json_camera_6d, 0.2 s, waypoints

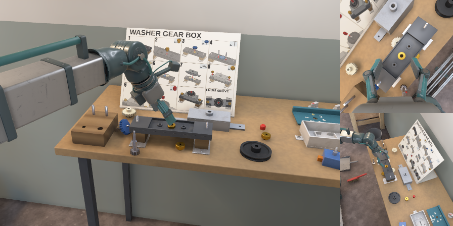R -18 2 869, 36 62 70, 52 48 -70, 72. Camera 507, 2 -88 -47
{"arm": {"position": [-0.018, 0.002, 0.869], "rotation": [0.772, -0.618, 0.149, 0.523, 0.485, -0.701], "gripper": 0.072}}

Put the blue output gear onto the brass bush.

{"arm": {"position": [-0.039, -0.002, 0.873], "rotation": [0.888, -0.450, 0.095, 0.369, 0.573, -0.732], "gripper": 0.073}}
